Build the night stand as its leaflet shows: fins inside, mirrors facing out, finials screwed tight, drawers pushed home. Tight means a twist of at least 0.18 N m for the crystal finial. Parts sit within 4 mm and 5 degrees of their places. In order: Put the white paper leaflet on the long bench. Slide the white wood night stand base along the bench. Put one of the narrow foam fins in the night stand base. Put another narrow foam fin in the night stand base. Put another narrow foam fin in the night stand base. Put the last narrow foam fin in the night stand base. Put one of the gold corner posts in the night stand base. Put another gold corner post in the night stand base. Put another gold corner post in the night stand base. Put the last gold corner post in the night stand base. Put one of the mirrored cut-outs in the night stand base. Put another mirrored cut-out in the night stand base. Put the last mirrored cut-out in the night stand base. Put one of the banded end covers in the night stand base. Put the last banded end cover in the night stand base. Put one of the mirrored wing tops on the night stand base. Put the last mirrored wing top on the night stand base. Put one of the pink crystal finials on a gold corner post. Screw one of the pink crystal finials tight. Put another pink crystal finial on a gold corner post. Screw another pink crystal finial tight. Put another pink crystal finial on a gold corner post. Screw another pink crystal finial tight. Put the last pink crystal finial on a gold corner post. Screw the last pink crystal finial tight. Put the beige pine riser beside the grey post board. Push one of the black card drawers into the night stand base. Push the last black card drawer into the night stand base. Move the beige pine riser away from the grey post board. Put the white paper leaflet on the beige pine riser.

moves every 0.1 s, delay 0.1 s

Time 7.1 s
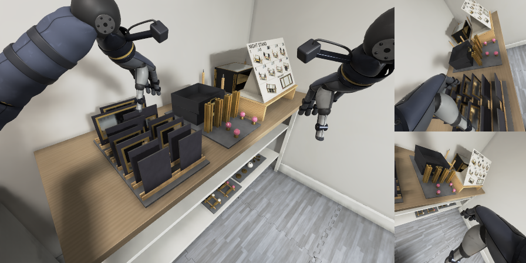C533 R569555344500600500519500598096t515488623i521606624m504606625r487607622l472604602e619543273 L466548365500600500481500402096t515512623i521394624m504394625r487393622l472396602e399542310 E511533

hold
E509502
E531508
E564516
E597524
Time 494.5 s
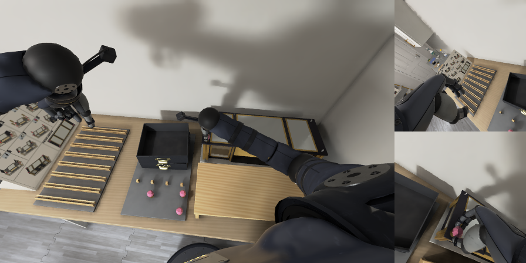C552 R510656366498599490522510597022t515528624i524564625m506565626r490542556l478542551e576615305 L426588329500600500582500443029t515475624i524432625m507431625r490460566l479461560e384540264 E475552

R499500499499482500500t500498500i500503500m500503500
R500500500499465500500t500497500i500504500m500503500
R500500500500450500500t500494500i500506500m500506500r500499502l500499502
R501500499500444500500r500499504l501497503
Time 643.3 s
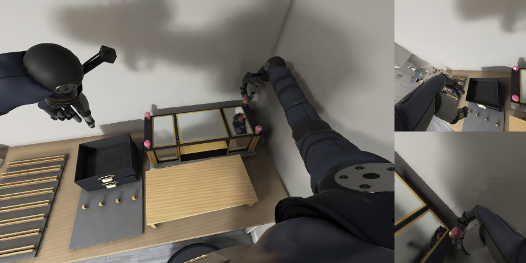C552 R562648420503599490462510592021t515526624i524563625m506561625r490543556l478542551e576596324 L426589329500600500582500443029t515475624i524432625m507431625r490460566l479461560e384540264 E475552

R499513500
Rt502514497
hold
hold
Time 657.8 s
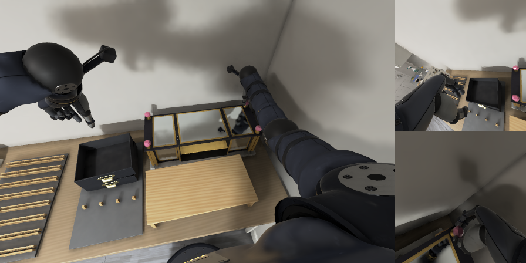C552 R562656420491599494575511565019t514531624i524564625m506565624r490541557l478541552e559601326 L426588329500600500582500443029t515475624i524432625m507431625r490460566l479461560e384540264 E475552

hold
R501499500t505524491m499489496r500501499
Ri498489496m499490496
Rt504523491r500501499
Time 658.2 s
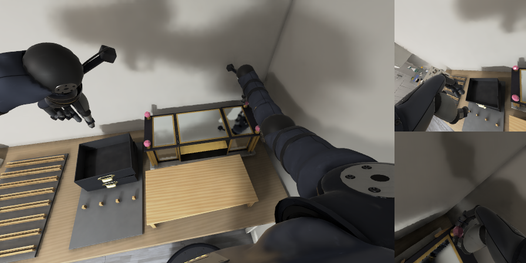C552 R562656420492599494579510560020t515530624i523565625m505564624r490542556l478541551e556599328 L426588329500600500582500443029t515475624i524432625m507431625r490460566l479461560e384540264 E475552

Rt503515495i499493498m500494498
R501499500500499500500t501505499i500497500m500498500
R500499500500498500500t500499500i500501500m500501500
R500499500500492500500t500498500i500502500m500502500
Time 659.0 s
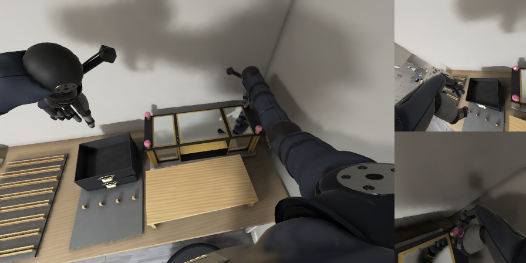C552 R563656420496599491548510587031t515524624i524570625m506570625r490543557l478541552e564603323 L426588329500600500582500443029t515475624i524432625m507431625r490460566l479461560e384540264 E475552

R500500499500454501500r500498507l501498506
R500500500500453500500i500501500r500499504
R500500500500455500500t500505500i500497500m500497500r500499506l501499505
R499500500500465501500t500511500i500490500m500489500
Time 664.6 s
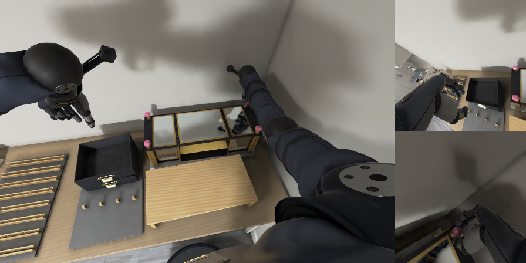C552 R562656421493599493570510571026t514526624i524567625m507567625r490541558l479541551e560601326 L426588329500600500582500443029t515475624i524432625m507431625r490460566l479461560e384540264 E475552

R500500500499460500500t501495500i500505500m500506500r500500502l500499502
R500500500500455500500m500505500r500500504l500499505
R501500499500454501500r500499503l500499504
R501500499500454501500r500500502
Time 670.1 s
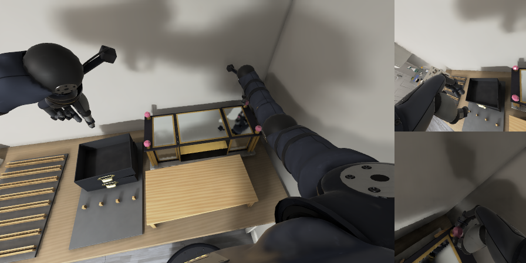C552 R562657420492599493578510561021t514529624i524564625m507564625r490542556l478541551e557598328 L426588329500600500582500443029t515475624i524432625m507431625r490460566l479461560e384540264 E475552

Rt503515496
Rt501508498i499497499m500496498
R500499501500499500500t499500500i500499500m500499500r500499500l500499501
R500499501500495500500t500498500i500501500m500501500
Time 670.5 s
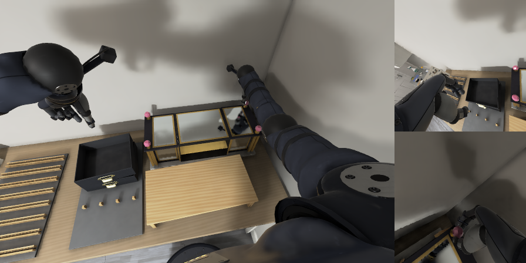C552 R562657420492599493578511561022t514529624i524565625m506564625r490543556l478542551e557598328 L426588329500600500582500443029t515475624i524432625m507431625r490460566l479461560e384540264 E475552

R500499500500488500500t500498500i500503500m500503500
R500500500500477500500t500497500i500504500m500504500
R500500500500465500500t501495500i500506500m500507500r500499502l501500502
R500500499500457500500i500504500r500499504
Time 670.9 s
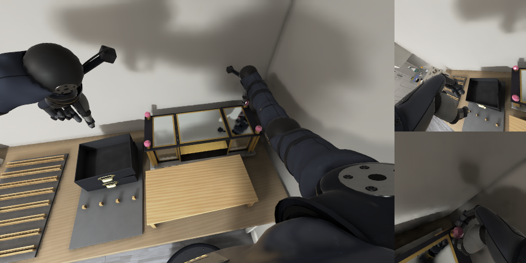C552 R562656421494599491560511579029t514525624i524569625m506568625r490541556l478541552e564602324 L426589329500600500582500443029t515475624i524432625m507431625r490460566l479461560e384540264 E475552

R501500499500455501500m500503500r500499507l501499505
R501500500500454501500
R500500500500454501500r500500504l500500503
R500500500501461501500t500506500i500492500m500492500r500500503l500499503
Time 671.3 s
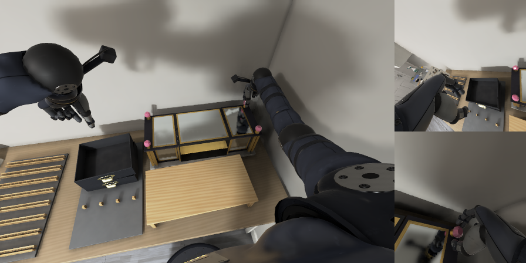C552 R562657420500599489506511599036t515521624i524572625m506573625r490540563l479540556e570602322 L426588329500600500582500443029t515475624i524432625m507431625r490460566l479461560e383540264 E475552

R500499500501472501500t500511500i500489500m500489500
R500499500500484500500t501508499i499498500m500497499
R500500500500494500500t502518495i499494498m500494497r500501498l500500498
R500500499500503500500t503528490i498488496m499490495r500500497l501500497
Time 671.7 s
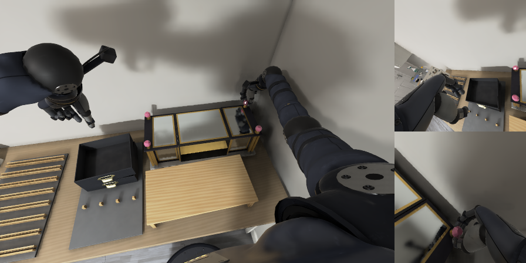C552 R563656420504599490463511592024t515528625i524566625m506565625r490540565l478539559e572597325 L426589329500600500582500443029t515475624i524432625m507431625r490460566l479461560e384540264 E475552

R500499500500512501500t502529488i498486495m499488495r500500497l501501497
R500499501500523500500t503530488i498484495m499486495r500500497l501501497
R500500501500535500500r500500497
R500499500500543500500t503529488r500500497l500500498
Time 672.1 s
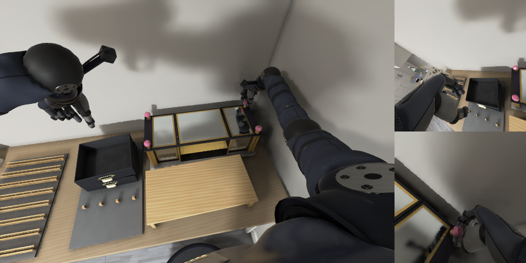C552 R563657420502599490479511597020t515530624i524565625m506564624r490540562l479540555e572599323 L426588329500600500582500443029t515475624i524432625m507431625r490460566l479461560e384540264 E475552

R500500500500546500500t503528489i498486495m500489495r500500497l500500498
R500500501500546500500t503526490m500489495l500501498
R500499501500546499500t503524491i498488496m500490496r500501498l500501498
R499499501500540499500t503523492i498489497m500491497
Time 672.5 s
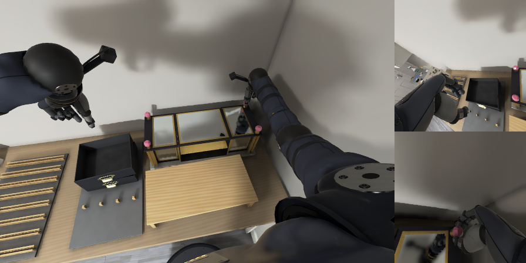C552 R563657420494599491549511586020t514530624i524565625m506564624r490540558l479541552e563602324 L426588329500600500582500443029t515475624i524432625m507431625r490460566l479461560e384540264 E475552

R499499501500529499500l500501499
R500499501500517500500t504522492i498490497r499501499
Rt504522493
R500499501500502500500t504521493m500492496r500501499
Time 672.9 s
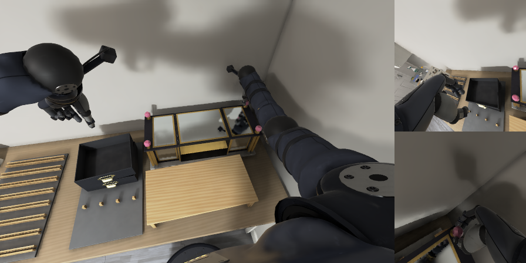C552 R563657420492599494577511563020t513529624i524565625m506564625r490542557l478542551e558599327 L426588329500600500582500443029t515475624i524432625m507431625r490460566l479461560e384540264 E475552

hold
hold
Rt502511497i499495499m500496499
R500499501500498500500t500499500i500499500m500500501
R500499501500492500500t500498500i500501500m500501500
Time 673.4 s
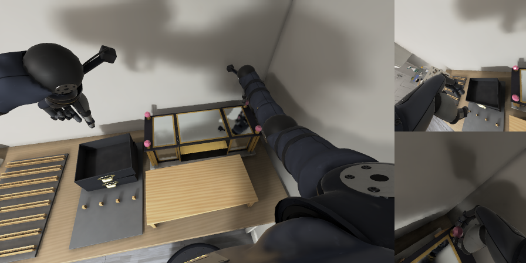C552 R562657420492599494577510563021t513529624i523565625m506564624r490542556l478542551e558599328 L426588329500600500582500443029t515475624i524432625m507431625r490460566l479461560e384540264 E475552

R499500501500483500500t500498500i500503500m500503500
R499500500500471500500t500497500i500504500m500504500
R500500499500461500500t501494500i500506500m500506500r500499502l500499501
R501500499500456500500i500504500m500505500r500497503l500499503
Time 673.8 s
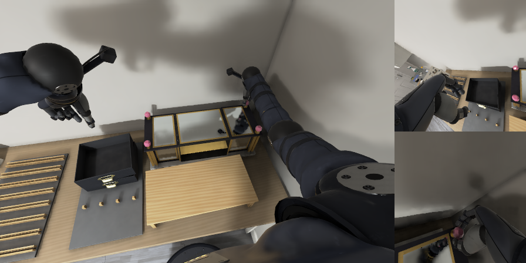C552 R562657420495599491546511588031t513524624i524570625m506569625r490542557l478541551e565602323 L426589329500600500582500443029t515475624i524432625m507431625r490460566l479461560e384540264 E475552

R501500500500455500500t501497500r500499506l500499503
R500500500500455501500r500499504l501499506
R500500500500456501500t501506500i500496500m500497500r500500506l501498506
R500499500501466501500t501511500i500490500m500489500
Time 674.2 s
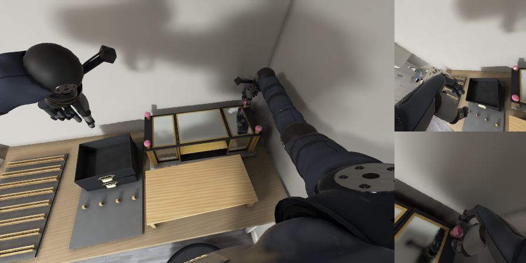C552 R562657421502599489482511598034t514522624i524571625m506572625r490540563l479539558e571600323 L426588329500600500582500443029t515475624i524432625m507431625r490460566l479461560e384540264 E475552

R500499500501478500500t501508499i500497500m500497500l500500501
R500500499500489500500t500499500i500498500m500499500l500500501
R500500500499498500500t500502500i500498500m500499500
R500500500500508501500t501515496i499491498m500492498r500501499l500500499
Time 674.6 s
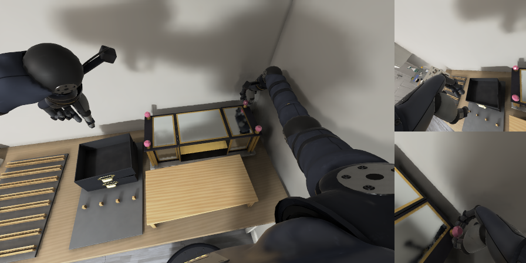C552 R563656421504599490463511592025t515526624i524566626m506567625r490540566l479539560e571597326 L426588329500600500582500443029t515475624i524432625m507431625r490460566l479461560e384540264 E475552

R500501500500517501500t502524492i498487496m499488496r500500497l501500497
R500500499500529500500t503520494i499490497m500492497
R500500500500539500500t503521494i499489497m500492497r500500497l501501497
R500500500500544500500t503523492i498488496m500491496r500500497
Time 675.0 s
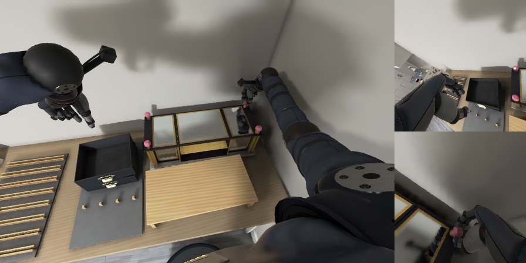C552 R563657421499599490502510599021t514529624i524564625m506564624r491540563l479539557e571602322 L426588329500600500582500443029t515475624i524432625m507431625r490460566l479461560e384540264 E475552

R499500500499545500500t504525491i498488496m499490496l500500498
R499500500499545499500t504527490i497486495m499488495r500500497l500500498
R499500500500543499500t505526491i498486496m499488496l500500498
R499500501500534499500t505525491i498487496m500489496r499501497l500501498
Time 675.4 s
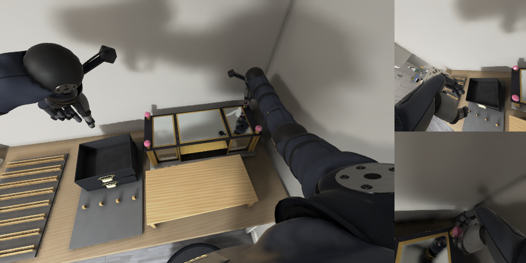C552 R563657420494599491556511582020t514529624i524564625m506563624r491540560l479540554e565602324 L426588329500600500582500443029t515475624i524432625m507431625r490460566l479461560e384540264 E475552

R499500501500523500500
R499500501500511500500t505523492i498489496m500491496l500501498
R499500501t505522493i498489497m499491497r500501499
R499500501499500500500t505521493i498490497m499492497l500501499
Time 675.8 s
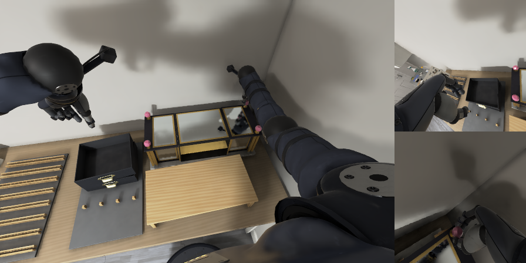C552 R563657421492600494577510563020t514528624i524564625m506563625r490541557l478541552e558599327 L426588329500600500582500443029t515475624i524432625m507431625r490460566l479461560e384540264 E475552

Rm500492497r500501499l500501499
Rt504520494r500501499
Rt503515496i499492498m500494498
Rt501505499i500497499m500498499
R499500501500498500500t500499500i500501500m499501500r500499501
R499500501500491500500t500498500i500502500m500502500l500500501
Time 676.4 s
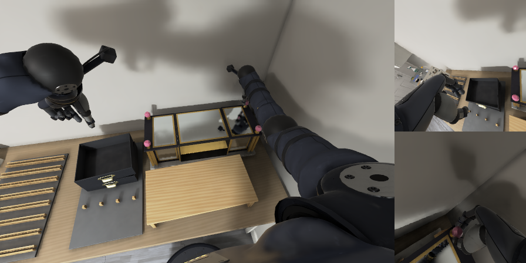C552 R563657421492599494577510563022t514527624i524564626m506563625r490542556l478542551e558599327 L426588329500600500582500443029t515475624i524432625m507431625r490460566l479461560e384540264 E475552

R499501501500483501500t500497500i500503500m500503500e514505494
R499501500499471501500t500496500i500504500m500504500
R500500499499461500500t501495500i500506500m500507500r500499504l500499501
R501500499500456500500t501497500l501497503
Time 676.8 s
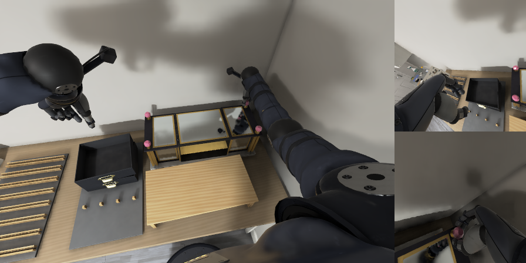C552 R562657420494599490552511585030t514523624i523569626m506568625r490541557l478542552e566602323 L426589329500600500582500443029t515475624i524432625m507431625r490460566l479461560e384540264 E475552

R501500500501455500500l500499503
R500500500500455501500m501501500r500501504l501499505
R500499500500457501500t500506500i500495500m501496500r500500505l501499505
R500498501501466501500t500507500i500489500m500489500
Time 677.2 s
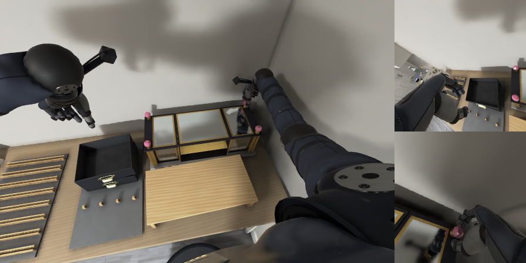C552 R562657420501599489498511599036t515521624i523572626m506572625r490540562l478540556e571601323 L426589329500600500582500443029t515475624i524432625m507431625r490460566l479461560e384540264 E475552

R500499500501478501500t500504499i500498499m500499500l500500502
R500500500500490500500t501513497i499494498m500495498r500500499l500501499
R500500500500498500500t502525492i499490496m500492496r500500497l500500498
R500499500500508500500t503531488i498485496m499487495l501500497
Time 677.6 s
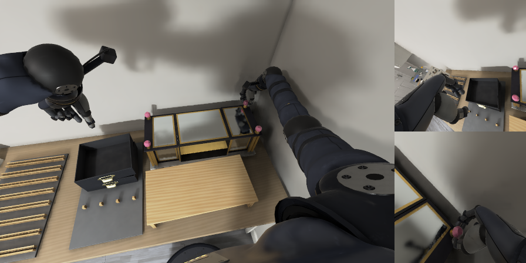C552 R563657420504599490463511592023t515528624i523566625m506565624r490540565l479539558e572597325 L426589329500600500582500443029t515475624i524432625m507431625r490460566l479461560e384540264 E475552

R500499500500517500500i498485495r500500497
R500499501500529500500t504529488i498484495m499488495r500500497l501501498
R500499501500539500500r500500497l500500498
R500499501500543500500r500500497l500500498
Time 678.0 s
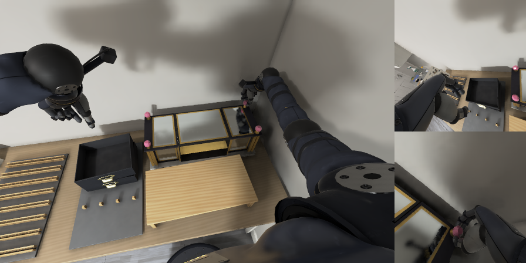C552 R563657420501599489486511598020t515530624i524565625m506564624r490540561l479539556e572600323 L426589329500600500582500443029t515475624i524432625m507431625r490460566l479461560e384540264 E475552

R500499501500544500500t504529489i498485495m500489496r500500497l500500498
R500499501500545500500
R500499501500543499500t504527490i497486496m500490497r499501498l500501498
R499499501500533499500t505526490i497487496m500491496
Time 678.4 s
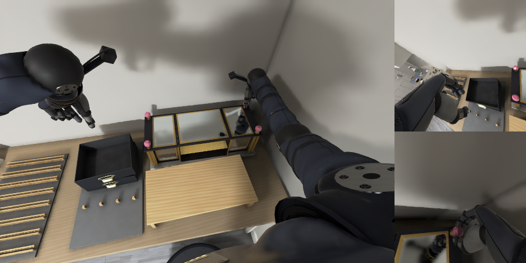C552 R563657420493599491554511583020t514530624i524564625m506564624r491540558l479540553e563601325 L426589329500600500582500443029t515475624i524432625m507431625r490460566l479461560e384540264 E475552

R499499501500523499500t505525491i498488496
R500499501500512500500t505524492m500492497r500501499l500501499
Rt505523492i499489496
Rr500502499l500501499
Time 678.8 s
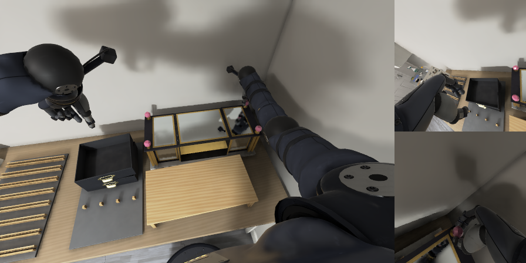C552 R562657420492599494575510565020t514529624i524564625m506564624r490541557l478541551e559599327 L426589329500600500582500443029t515475624i524432625m507431625r490460566l479461560e384540264 E475552

Rt505523492
Rt504517495i498492498m500494498
Rt501506498i499497499m500498499r500499500
R500499502500498500500t500499500i500501500m500501500
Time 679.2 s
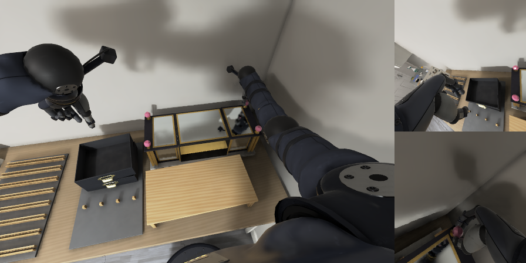C552 R562657420492599493575510565021t514529624i524565625m506564624r490543556l478542551e559599327 L426589329500600500582500443029t515475624i524432625m507431625r490460566l479461560e384540264 E475552

R500499501500492500500t500498500i501502500m500502500
R499499501500483500500t500498500i501503500m500504500
R500500500500471500500t501497500i500504500m500504500
R500500500500462500500t501494500i500504500m500504500r500498503l500499501
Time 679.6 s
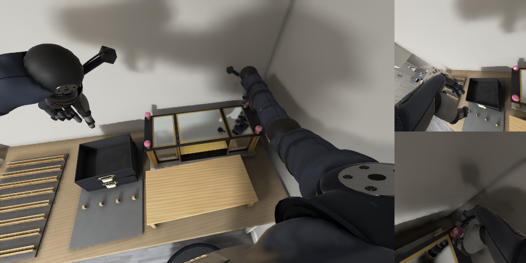C552 R562657421493599492562510578027t513526624i524567625m506568624r490542556l478542551e563601324 L426589329500600500582500443029t515475624i524432625m507431625r490460566l479461560e384540264 E475552

R501500499500458500500t501496500i500504500m500503501r500499506l501498505
R500500499500456500500m500503501r500499505l500499504
R500500500500456500500l500500504
R500500500500458501500t501505500i499497500m500496500r500500505l501499505
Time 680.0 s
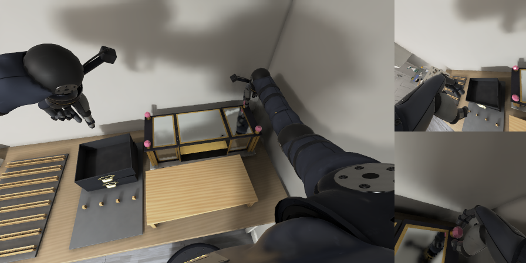C552 R562657421500599489505511599036t514521624i524572625m506572625r490540561l478540555e571601323 L426589329500600500582500443029t515475624i524432625m507431625r490460566l479461560e383540264 E475552

R500500500500467501500t501511500i499489500m500489500
R500500500500478501500t501508499i499497500m500497499r500500502l501499502
R500499500500489501500t500499500i500499500m500498500r500500501l500500501
R500499500500498500500t500507498i500497499m500496499
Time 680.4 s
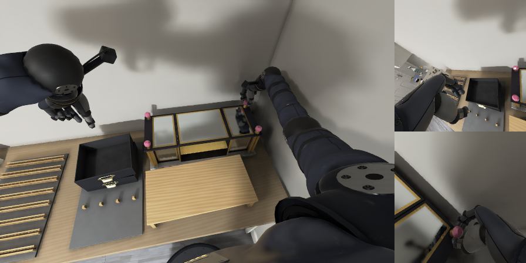C552 R563657421504599490463511592025t516527624i523567625m506566625r490540565l479539559e571596326 L426589329500600500582500443029t515475624i524432625m507431625r490460566l479461560e384540264 E475552

R500500500500508500500t501519495i499490498m500490497r500501498l500501498
R500500500500517500500t503530489i498485496m499485494r500500497
R500500500500528500500t503531488i498486496m499485494r500500497l501500497
R500500500500538500500t504531488i498485495r500500497l501500498
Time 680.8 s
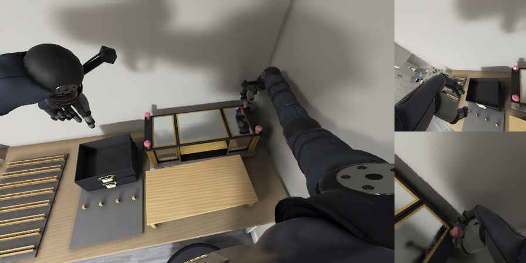C552 R563657421502599490479511597020t515528624i523564625m506563625r490540563l479540557e572600323 L426589329500600500582500443029t515475624i524432625m507431625r490460566l479461560e384540264 E475552

R500500500500542500500i498486495r500500497l501500498
R500500500500543500500t504528489m500488494r500500497l500500498
R499500500500543500500t503526490i498488496m500489495r500500497l500500498
R499500501499542499500t503525492m500490496l500500498
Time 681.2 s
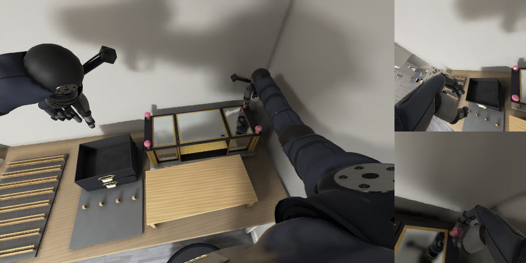C552 R563657421495599491539510592020t515529624i524564625m505562625r490540560l479540555e566602323 L426589329500600500582500443029t515475624i524432625m507431625r490460566l479461560e384540264 E475552

R499500501499533499500t503524492i498489497r500501498l500501498
R499500501500522499500t504523492i498490497m501491496r500501498l500501498
R499500501500511500500t505522493i499491497
Rt505521493m500491496r499501499l500501499
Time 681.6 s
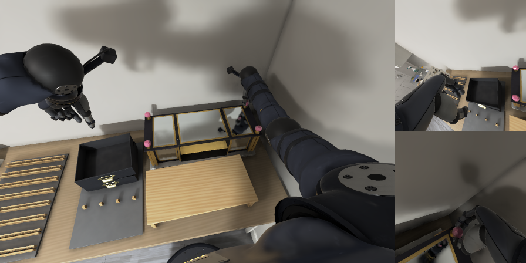C552 R563657421492599493572510569020t513528624i523563625m505563625r491541558l479541552e560600327 L426589329500600500582500443029t515475624i524432625m507431625r490460566l479461560e384540264 E475552

Rl500501499
Rt506521494r499501499
Rt505516495i498494498m500493497
Rt501506499i499498500m500498500
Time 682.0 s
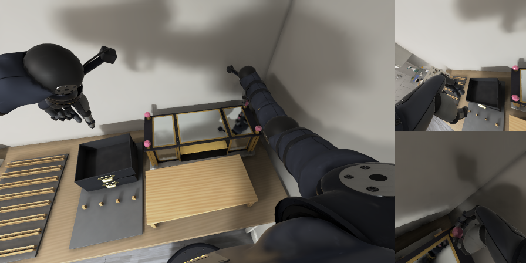C552 R562657421492599494574510566020t513528624i524563625m505563625r490542556l478542551e559599327 L426589329500600500582500443029t515475624i524432625m507431625r490460566l479461560e384540264 E475552

R499500501499498500500t500499500i500501500m500501500r500500501
R499500501499491500500t500498500i501502500m500502500
R499501500500483500500t500497500i501503500m500503500
R500501500500472500500t500497500i500504500m500504500e522508490
